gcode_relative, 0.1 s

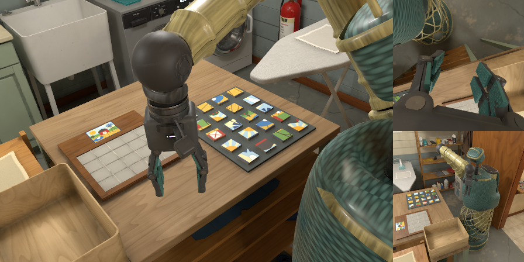R 310 266 324, 0 0 -100, 61 79 0, 62. Base. Camera -112 534 794, 64 -48 -59, -65 -76 -8

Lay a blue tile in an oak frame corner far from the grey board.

G91 G1 X10.4 Y-15.0 Z-12.8 A0.1 B0.1 C-5.4 S62.0
